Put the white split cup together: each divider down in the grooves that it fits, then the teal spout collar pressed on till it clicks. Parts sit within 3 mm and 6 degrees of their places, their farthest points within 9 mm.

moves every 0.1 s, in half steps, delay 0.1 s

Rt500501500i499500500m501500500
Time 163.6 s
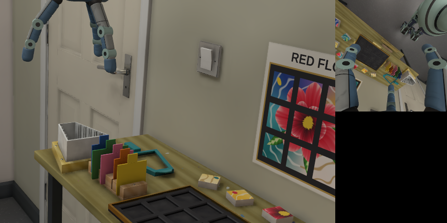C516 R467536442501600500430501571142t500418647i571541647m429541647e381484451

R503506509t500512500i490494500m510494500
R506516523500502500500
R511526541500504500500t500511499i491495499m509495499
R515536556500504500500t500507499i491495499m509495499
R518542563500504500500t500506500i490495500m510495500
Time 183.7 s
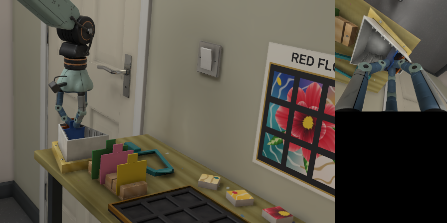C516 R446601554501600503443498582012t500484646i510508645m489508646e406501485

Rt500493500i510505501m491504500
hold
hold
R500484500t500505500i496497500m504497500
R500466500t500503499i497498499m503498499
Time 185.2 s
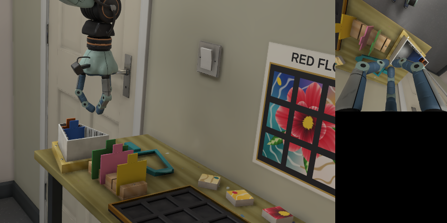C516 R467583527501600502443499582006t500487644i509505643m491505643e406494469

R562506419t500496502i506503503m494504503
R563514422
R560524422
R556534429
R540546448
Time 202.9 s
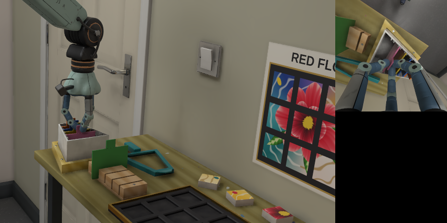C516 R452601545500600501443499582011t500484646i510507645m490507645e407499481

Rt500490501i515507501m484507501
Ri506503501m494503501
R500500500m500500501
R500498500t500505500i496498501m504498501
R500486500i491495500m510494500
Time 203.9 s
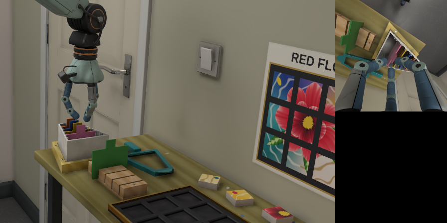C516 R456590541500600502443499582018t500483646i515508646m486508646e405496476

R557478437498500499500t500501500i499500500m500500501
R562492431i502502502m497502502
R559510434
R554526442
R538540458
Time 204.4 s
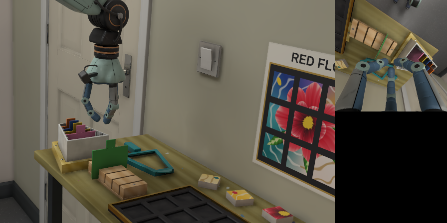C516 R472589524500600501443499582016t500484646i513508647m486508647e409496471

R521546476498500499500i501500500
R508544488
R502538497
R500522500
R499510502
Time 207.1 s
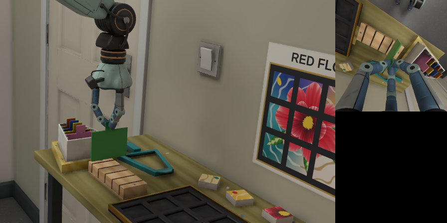C516 R472586523502600501443500582000t500491645i505504645m495504645e408495470

R439452560502500494500
R433460566503500495500
R437472561502500497500
R453488548
R474506528501500498500
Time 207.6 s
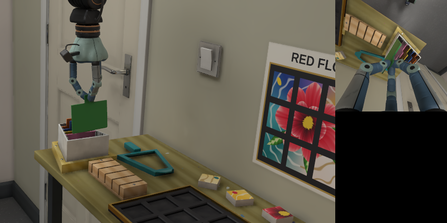C516 R456577539506600502444502583000t500491645i505504645m495504645e401493471

R489514512
R495510504
hold
hold
hold
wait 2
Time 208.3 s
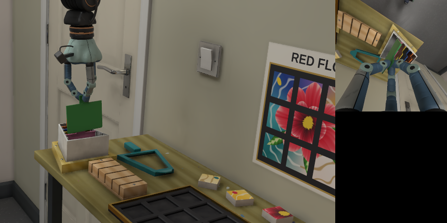C516 R454579540507600503444502583000t500491645i505504645m495504645e401493472

hold
R503506499503498502500
R503510499507498505500
R501512498
R501510498
R498508499
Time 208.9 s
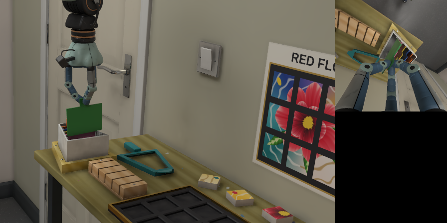C516 R454581540505600506443498582000t500491645i505504645m495504645e401493471

R497506498
R498508499
R502512501499500502500
R505518503497500505500
R508524506494500508500
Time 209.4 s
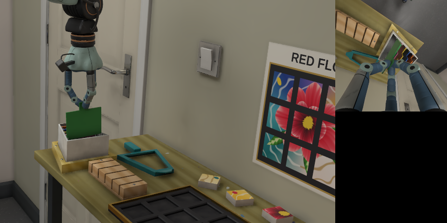C516 R454584540503600504443498582000t500491645i505504645m495504645e402494473

R507534505495500507500
R503540502498500503500
R500546500
R500550500
R500544500
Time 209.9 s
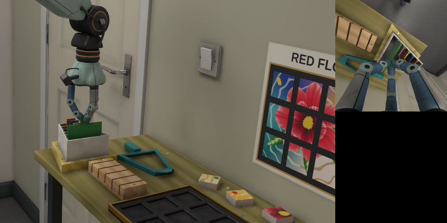C516 R455597541500600502443498582000t500491645i505504645m495504645e407498478

R500532500
R500520500
R500510500
R498504499
hold
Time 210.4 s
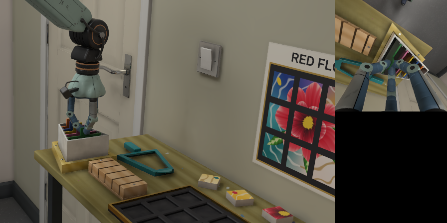C516 R455601541500600502443498582000t500491645i505504645m495504645e408499479

R500500500
hold
Rt500520488i476486480m524485480
Rt500507497i491495495m509494495
R500498500t500499500i501500500m499500500
Rt500497500i503501500m497501500
R501500498t500496499i504502499m496502499
Rt500484500i514508500m485508500
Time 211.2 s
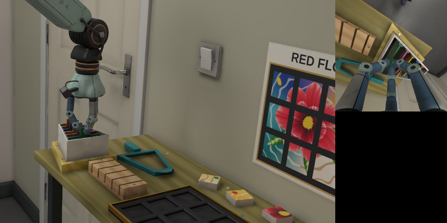C516 R455601541500600502443498582004t500488646i507505646m493505646e408499479

R501500498t500484500i516508500m483508500
R501500498t500490501i515507501
Ri507503501m493503501
Ri502501501m498501501
hold
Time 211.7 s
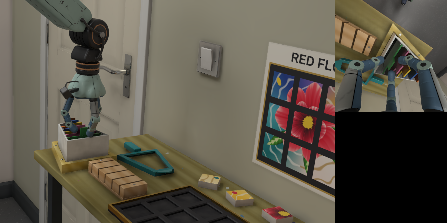C516 R456601541500600502443498582037t500474647i523513646m477513646e408499479

R500498500t500494500i505503500m495503500
R500484500t500482500i515509500m485509500
R500470500500502500500t500471500i525515500m475515500
R502464501500510500500t500464500i532518500m468518500
R502466501499518502500t500468500i531518500m469518500
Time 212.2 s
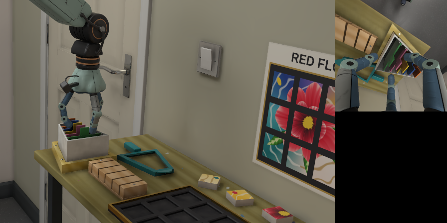C516 R456595541500600502447498585101t500440648i550529648m450529648e407498477

R505468503500528500500m478512499
R508468506500536500500t500488499
R514470507500542500500t500493499i504502499m496502499
R522478510498548499500
R525486512497554501500t500499500
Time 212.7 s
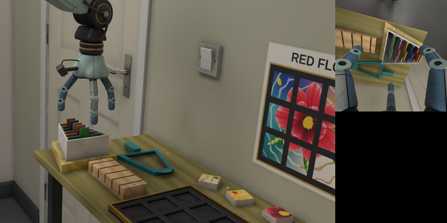C516 R459587542500600502478498598137t500422647i566538647m434538647e407498477

R528492516500558500500
R530502516500562500500
R530506516500566500500
R528510516500570500500
R528512516500572500500
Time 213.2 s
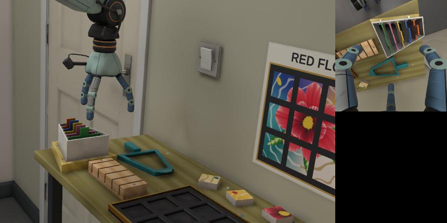C516 R466588547500600501538499592137t500423647i566538647m434538647e412503482

R529514515498576499500
R527516514498576499500
R527516514500576500500
R525518512500578500500
R525520512500578500500
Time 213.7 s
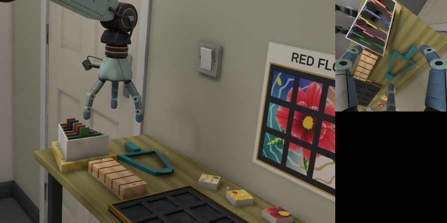C516 R474592551500600500590500543137t500423647i566538647m434538647e418509488

R524520514501574498500
R524518514501574498500
R523520513500572500500
R524522511500570500500
R524520511501566498500
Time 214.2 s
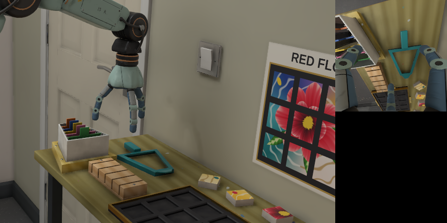C516 R481597554500600500597500476137t500423647i566538647m434538647e423517492

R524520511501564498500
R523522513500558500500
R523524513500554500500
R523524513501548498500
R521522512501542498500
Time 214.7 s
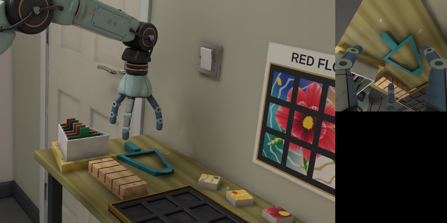C516 R488604558500600500567500426137t500423647i566538647m434538647e428525496

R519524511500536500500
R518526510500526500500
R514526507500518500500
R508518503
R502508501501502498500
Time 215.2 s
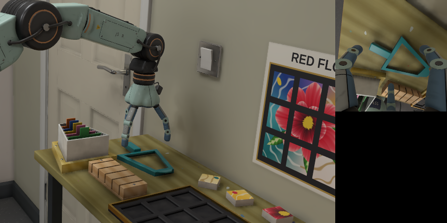C516 R491610560500600500553500415137t500423647i566538647m434538647e431533499

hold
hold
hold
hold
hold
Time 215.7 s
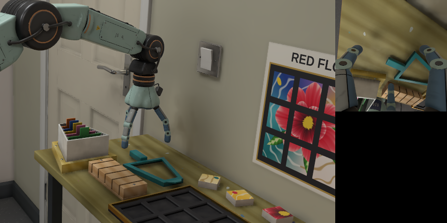C516 R491610560501600500553500415137t500423647i566538647m434538647e431532498

hold
hold
R501500498
R504498483
R509496465500498500500
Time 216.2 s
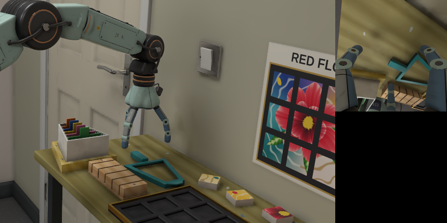C516 R491610558501600500553500415137t500423647i566538647m434538647e431531498

R517496444
R523500431499498502500
R518512445
R509524470500498500500
R502538487
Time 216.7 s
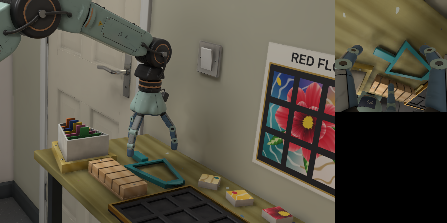C516 R496613545500600500554500416137t500423647i566538647m434538647e432525491

R501544496
R500542500
R500534500
R500520500
R500510500
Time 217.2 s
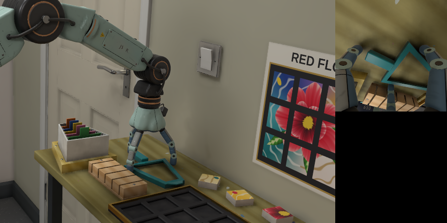C516 R496622544500600500554500416137t500423647i566538647m434538647e434528492

hold
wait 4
R502500494
R505500486500502500500
hold
hold
